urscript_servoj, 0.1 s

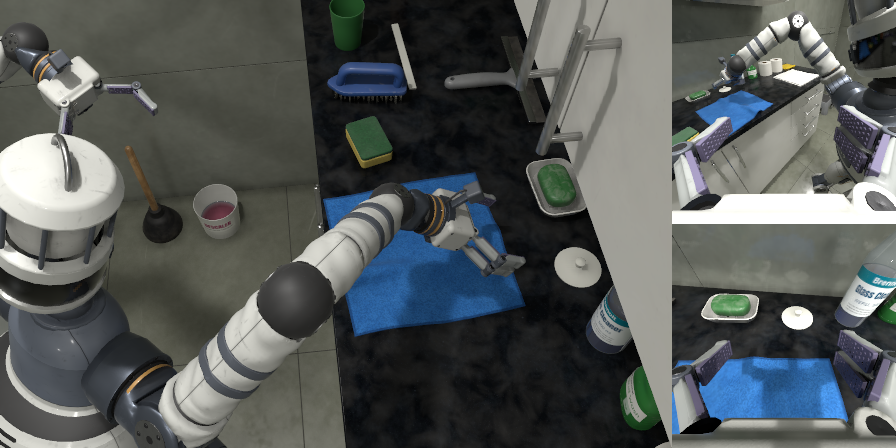R joints 167 19 10 91 83 46 100, 599 -404 994, 62 -57 -54, -66 -75 3, 120. L joints 151 76 86 117 -11 -60 130, 286 119 1149, -4 -97 -25, -100 5 -3, 120. Torso joints 389. Camera -22 -597 1972, 40 36 -84, 64 -77 -3
servoj([2.9158, 0.3298, 0.1764, 1.5874, 1.4436, 0.7950, 1.7489]) # right
rq_move(0) # right
servoj([2.6295, 1.3327, 1.4985, 2.0460, -0.1931, -1.0472, 2.2717]) # left
rq_move(0) # left
set_torso([0.389])

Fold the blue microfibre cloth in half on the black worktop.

servoj([2.9225, 0.5131, 0.3651, 1.5378, 1.5013, 1.0083, 1.5266]) # right
servoj([2.6311, 1.3315, 1.4994, 2.0451, -0.1936, -1.0482, 2.2735]) # left
